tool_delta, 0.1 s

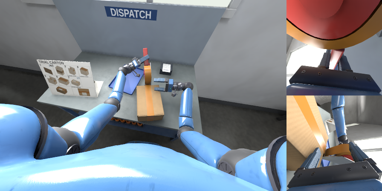R 95 565 453, -97 13 19, -13 -99 3, 92. L 32 479 658, 87 -29 40, -4 76 65, 26. Base. Camera 736, 0 84 54, 100 0 0

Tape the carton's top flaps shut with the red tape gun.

R499495501500500500502 L511514495498501496474 B500500500
